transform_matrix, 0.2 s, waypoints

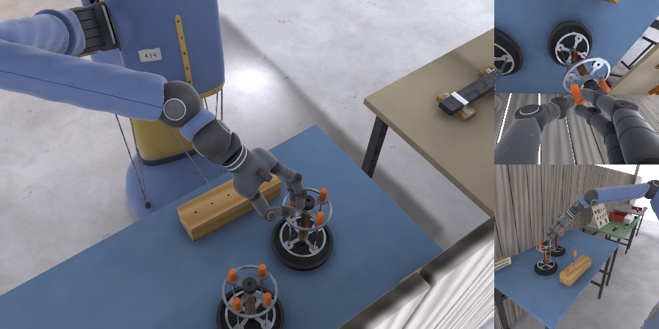R 847 108 243, 33 56 -76, -55 77 32, 3, tips 0 -14 176, 15 16 179, -15 7 177. Base. Camera 1383 -193 1214, -56 20 -80, 36 93 -1
matrix: -0.764 -0.552 0.335 0.847 -0.313 0.770 0.555 0.108 -0.565 0.319 -0.761 0.243; gripper: 0.003; thumb: 0.000 -0.014 0.176; index: 0.015 0.016 0.179; middle: -0.015 0.007 0.177
base: 0.000 0.000 0.000

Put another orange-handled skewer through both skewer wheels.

matrix: -0.764 -0.552 0.335 0.847 -0.313 0.770 0.556 0.108 -0.564 0.319 -0.761 0.238; gripper: 0.000; thumb: 0.000 -0.010 0.175; index: 0.015 0.007 0.175
